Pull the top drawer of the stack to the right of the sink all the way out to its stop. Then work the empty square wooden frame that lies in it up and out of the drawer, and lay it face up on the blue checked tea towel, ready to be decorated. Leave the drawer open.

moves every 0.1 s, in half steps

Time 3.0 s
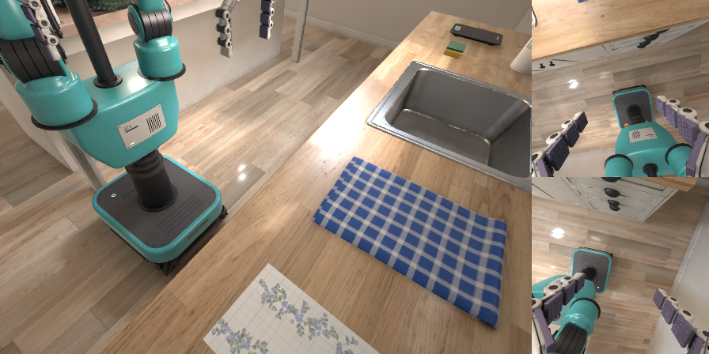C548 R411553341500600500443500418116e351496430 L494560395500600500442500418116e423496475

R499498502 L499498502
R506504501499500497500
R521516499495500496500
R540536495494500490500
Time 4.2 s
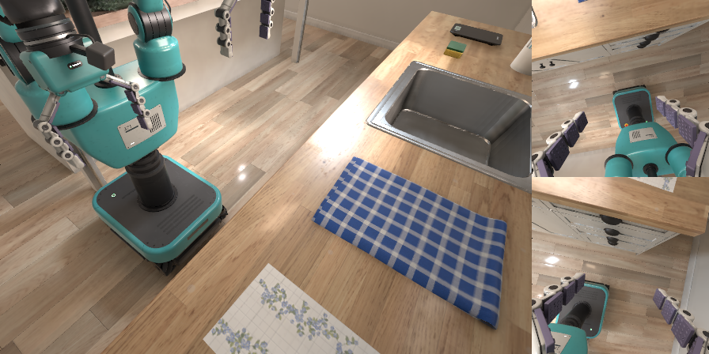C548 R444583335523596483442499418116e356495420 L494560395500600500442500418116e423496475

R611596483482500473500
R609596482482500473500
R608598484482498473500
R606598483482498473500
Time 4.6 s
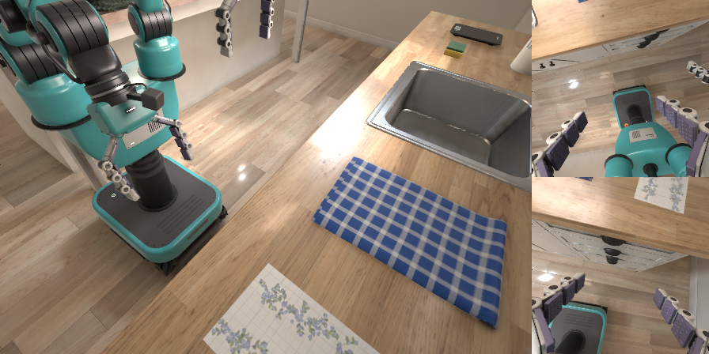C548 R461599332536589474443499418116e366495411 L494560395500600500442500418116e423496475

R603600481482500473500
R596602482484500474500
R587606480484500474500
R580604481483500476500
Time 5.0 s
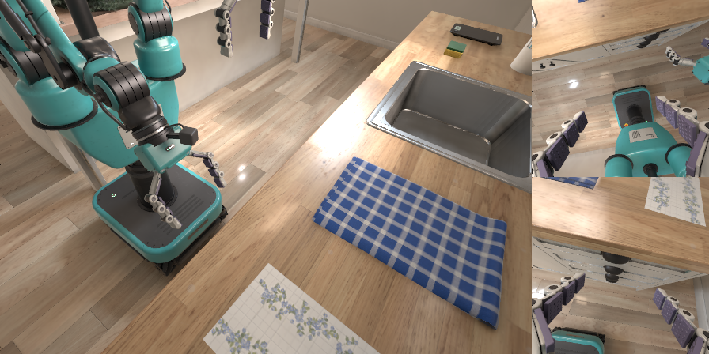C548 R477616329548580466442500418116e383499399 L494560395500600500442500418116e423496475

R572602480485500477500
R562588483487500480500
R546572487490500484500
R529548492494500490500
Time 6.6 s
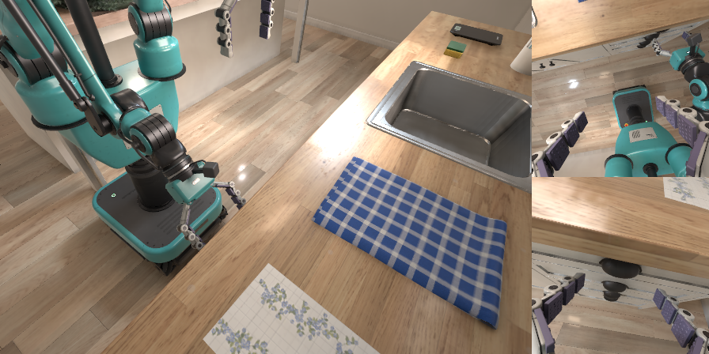C548 R488633326558571460442500418116e403512386 L494560395500600500442500418116e423496475

R506506496
R516516490
R528530483
R537538480
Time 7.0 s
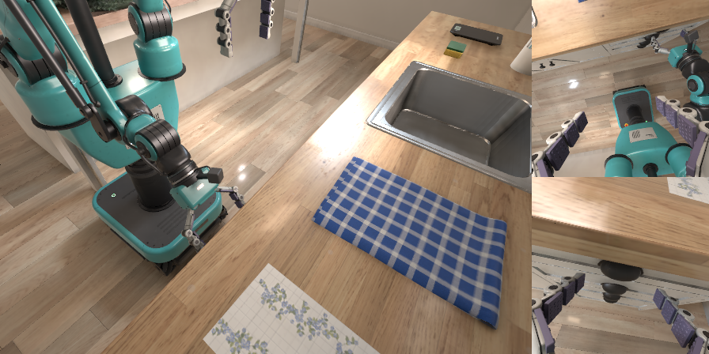C548 R491636324558571460442500418116e405514384 L494560395500600500442500418116e423496475

R535538479
R530532484
R522526486
R519520489
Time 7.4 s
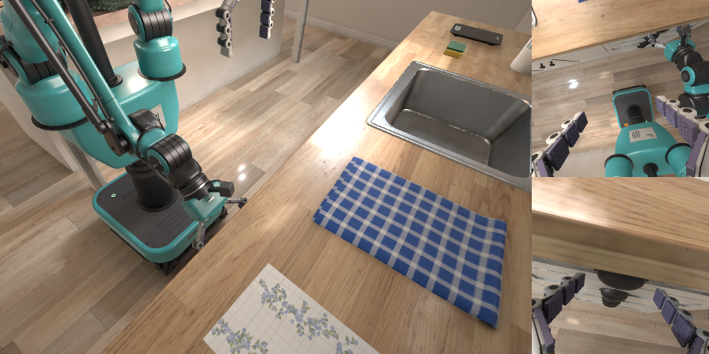C548 R496642321558571460442500418116e411520380 L494560395500600500442500418116e423496475

R512512493
R506506496
hold
hold
hold
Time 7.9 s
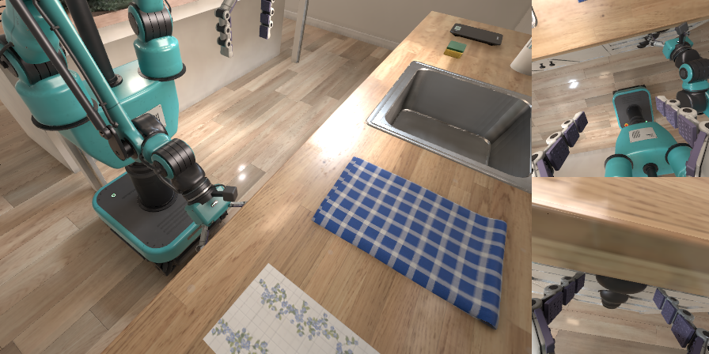C548 R497643320558571460442500418116e413522379 L494560395500600500442500418116e423496475

R499496502498500499460
R499496502498500499460
R499496502498500499460
R497496501500500500460
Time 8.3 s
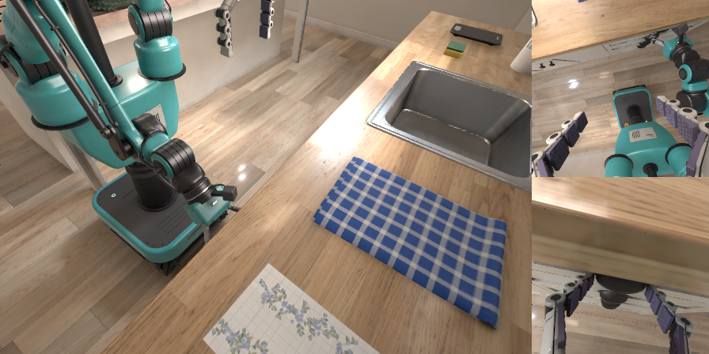C548 R497643320558571459442500418092e413522379 L494560395500600500442500418116e423496475

R499496502500498500460
R499496502500498500490
R497496501500498500490
R489496508502498501490
R476496517503498504500
R458496531507498508500
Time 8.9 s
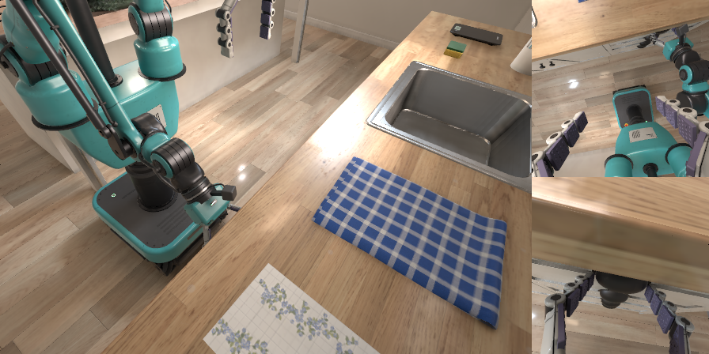C548 R496643320557571459442500418092e412522380 L495560395500600500442500418116e423496475

R438494545511500514500
R417494560514500520500
R405494567517500524500 L496496503
R401492570519500525500
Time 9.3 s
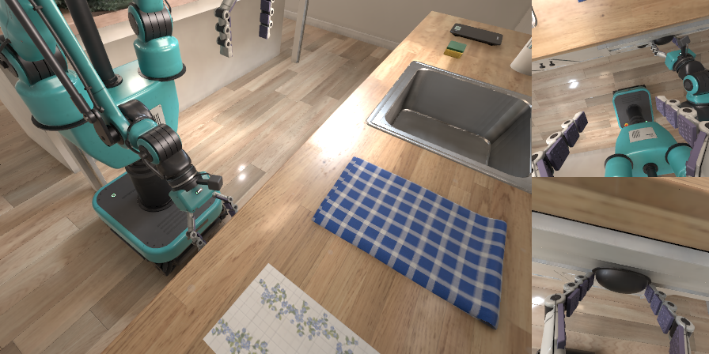C548 R484643329550579465443500418092e408516383 L494560395500600500442500418116e423496476

R398492572519500525500
R397494574516500521500
R398494572514500518500
R405494567511500514500 L496496503
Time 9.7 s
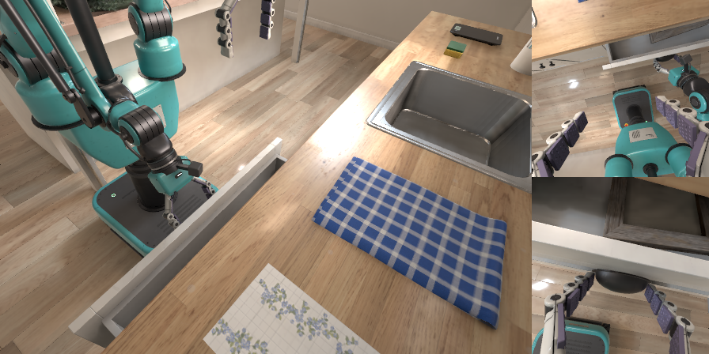C548 R468642340540587472443500418092e400510388 L494560395500600500442500418116e423496475

R417494560509500513500
R432494549506500510500
R448494537505500507500
R465494525
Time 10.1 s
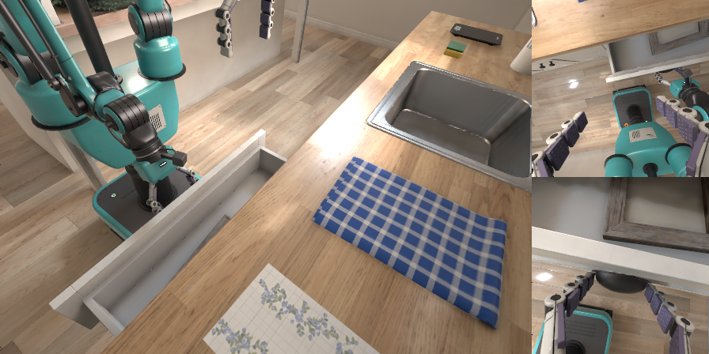C548 R458642348536590475443500418092e395506391 L494560395500600500442500418116e423496475

R482494514503500504500
R492494507501500503500
hold
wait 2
R499496502500500500524
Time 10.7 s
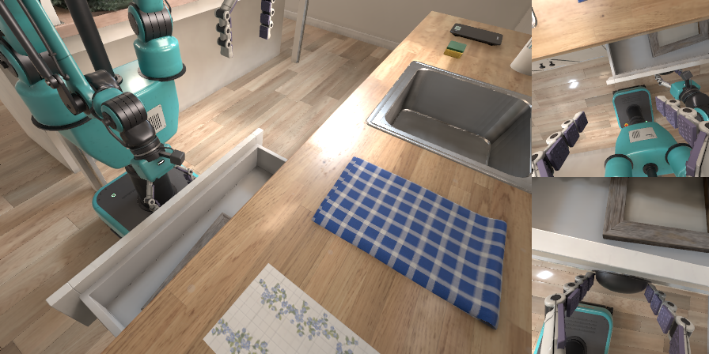C548 R456642348535591476443500418092e394505392 L494560395500600500442500418116e423496475

hold
hold
R499496502
hold
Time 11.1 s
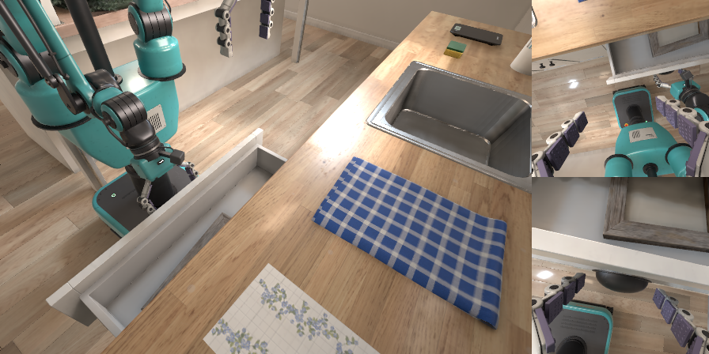C548 R456642349534591476443500418116e394505392 L494560395500600500442500418116e423496475

hold
R497488501
R496472505503500504500
R493448505506500510500
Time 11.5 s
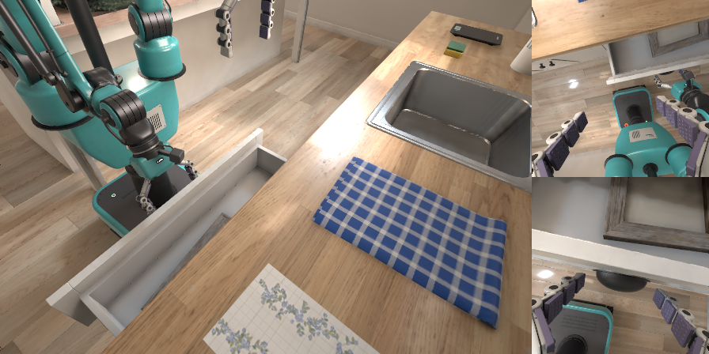C548 R456640349534591477443500418116e393504393 L494560395500600500442500418116e423496475

R489422508510500516500
R486398511513500520500
R483380512515500523500
R496382503519500525500
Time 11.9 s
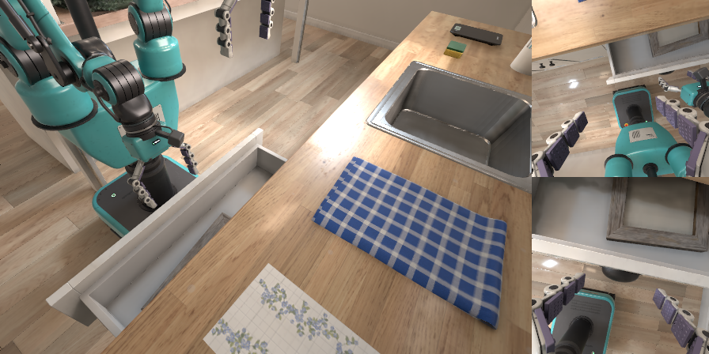C548 R454624350523596484443500418116e380498402 L494560395500600500442500418116e423496475

R523402485521500530500
R553432464522500533500
R577464447524500534500
R578496445524500534500
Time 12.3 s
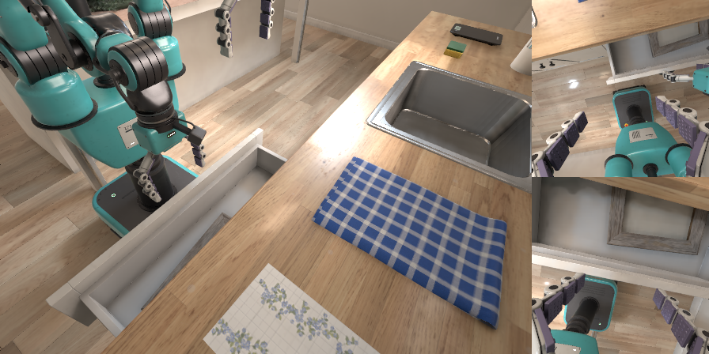C548 R462614344505600496443500418116e383499400 L494560395500600500442500418116e423496475

R565528454521500530500
R541554471519500525500
R519572489514500520500
R495568506509500513500
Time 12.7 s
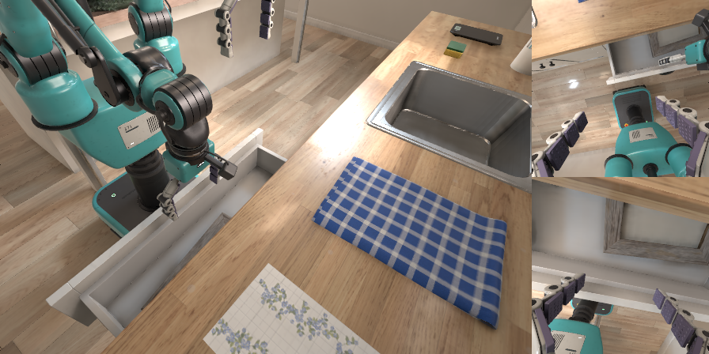C548 R469623340491599506443500418116e399509389 L494560395500600500442500418116e423496475

R472550520505500507500
R452526534503500504500
R436510544
R421502557
